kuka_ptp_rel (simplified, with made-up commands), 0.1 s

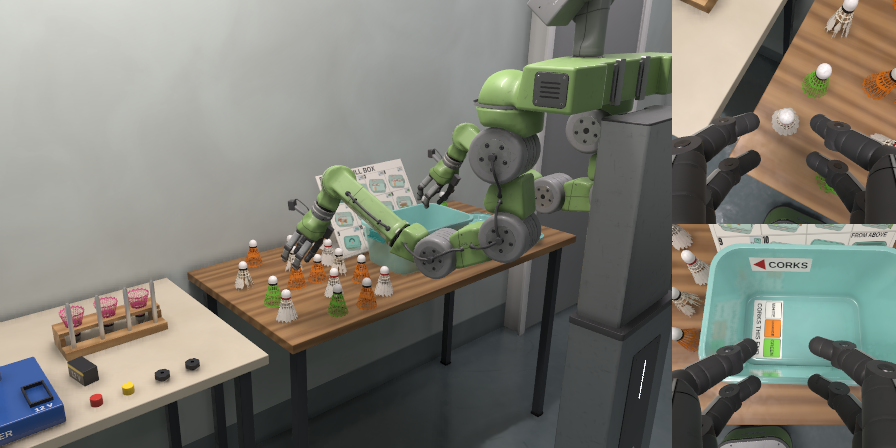R joints 1 -25 92 50 32 -105 124, 598 -215 243, 51 -3 -86, -5 -100 1, 42, tips 18 -29 146, 18 29 147, -18 29 147, -18 -29 147. L joints 11 -9 59 69 139 111 -117, 599 323 190, 46 18 -87, 37 -93 0, 42, tips 18 29 147, 18 -28 147, -18 -28 147, -18 28 147. Torso joints 747. Base. Camera -583 1252 791, 70 -63 -32, -67 -74 -1

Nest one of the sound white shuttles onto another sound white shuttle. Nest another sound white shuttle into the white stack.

R: PTP_REL {A1 -2.88, A2 0.79, A3 -0.97, A4 -0.66, A5 -1.29, A6 0.98, A7 0.35}
R: GRIP(42.2)
L: PTP_REL {A1 -0.55, A2 0.63, A3 -1.95, A4 -0.50, A5 0.31, A6 -2.10, A7 3.13}
L: GRIP(41.7)
